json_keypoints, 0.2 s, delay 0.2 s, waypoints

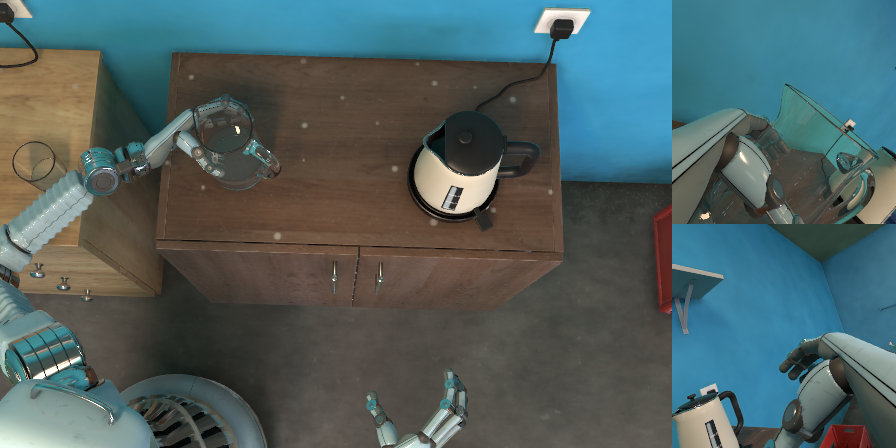R 555 -90 239, 36 83 -43, 90 -21 37, 108, tips 16 23 126, 25 155 127, 7 155 127, -11 156 122, -28 156 103. L 473 453 123, 60 -76 -24, -79 -62 0, 98, tips 16 -30 127, 25 -142 128, 7 -146 127, -11 -149 123, -27 -153 105. Camera 426 -81 1499, 11 22 -97, 90 -44 0
{"right": {"points": [510.8, -189.0, 290.2, 496.6, -76.4, 215.2, 612.4, -102.8, 262.9], "thumb": [16.1, 22.8, 126.3], "index": [24.9, 155.3, 127.3], "middle": [6.5, 155.1, 127.3], "ring": [-11.4, 155.8, 122.5], "little": [-28.0, 155.9, 103.0]}, "left": {"points": [400.9, 545.0, 151.3, 426.5, 416.9, 122.6, 519.5, 489.9, 123.1], "thumb": [16.3, -29.5, 126.6], "index": [24.9, -142.3, 127.5], "middle": [7.0, -146.2, 126.9], "ring": [-11.2, -148.8, 123.2], "little": [-27.3, -153.5, 105.0]}}

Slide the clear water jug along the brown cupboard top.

{"right": {"points": [510.7, -188.3, 290.4, 496.6, -75.8, 215.4, 612.4, -102.3, 263.1]}, "left": {"points": [374.0, 548.0, 150.0, 405.3, 424.3, 121.3, 487.0, 488.5, 121.8], "thumb": [16.1, -42.6, 127.9], "index": [23.8, -127.9, 129.0], "middle": [6.8, -136.9, 127.4], "ring": [-11.2, -147.0, 123.7], "little": [-27.4, -153.3, 105.3]}}
